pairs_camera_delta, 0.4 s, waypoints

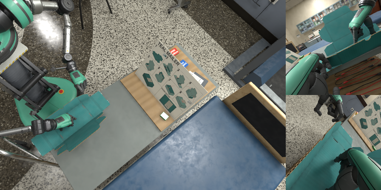R -447 171 1095, -2 47 88, 70 -63 35, 58, tips 15 -3 125, 13 95 127, 6 44 68, -10 41 61, -22 40 55. L -406 -20 1180, 1 77 64, -66 -48 58, 31, tips 16 -15 107, 16 -80 108, 6 -43 74, -10 -40 66, -22 -39 60. Base. Camera 1141, 12 -37 -92

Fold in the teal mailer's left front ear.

R: position x=-3 y=+3 z=+6 rotation rx=-0.2 ry=-1.0 rz=+0.4 grip=-17 thumb thumb_x=+1 thumb_y=+6 thumb_z=+1 index index_x=+2 index_y=-4 index_z=+1 middle middle_x=+0 middle_y=+0 middle_z=-1 ring ring_x=+0 ring_y=+0 ring_z=-2 little little_x=+1 little_y=+0 little_z=+0 | L: position x=+12 y=+5 z=+15 rotation rx=-4.5 ry=+8.9 rz=-5.4 grip=-1 thumb thumb_x=+0 thumb_y=+0 thumb_z=+0 index index_x=+0 index_y=+0 index_z=+0 middle middle_x=+0 middle_y=+0 middle_z=+0 ring ring_x=+0 ring_y=+0 ring_z=+0 little little_x=+0 little_y=+0 little_z=+0
